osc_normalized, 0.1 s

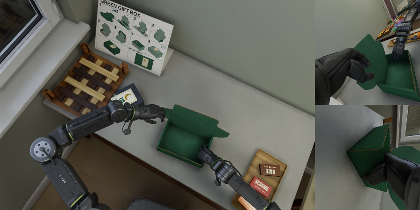R 493 -121 23, 56 -8 -82, 10 99 -3, 4, tips 9 31 104, 16 47 104, 3 48 104, -11 48 102, -23 47 92. L 508 130 226, 8 -40 -91, -51 78 -38, 21, tips 12 -23 104, 17 -56 105, 3 -57 105, -11 -58 102, -23 -60 92. Base. Camera 154 18 1316, 36 12 -93, 31 -95 0

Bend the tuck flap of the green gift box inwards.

[0.000, 0.000, 0.000, 0.000, 0.000, 0.000, 0.99, 0.000, 0.000, 0.000, 0.000, 0.000, 0.000, 0.000, 0.000, 0.000, 0.000, 0.000, 0.000, 0.000, 0.000, 0.000, 0.017, -0.067, 0.054, -0.048, 0.055, 0.085, 0.41, 0.000, 0.000, 0.000, 0.000, 0.000, 0.000, 0.000, 0.000, 0.000, 0.000, 0.000, 0.000, 0.000, 0.000, 0.000, 0.000, 0.000, 0.000]
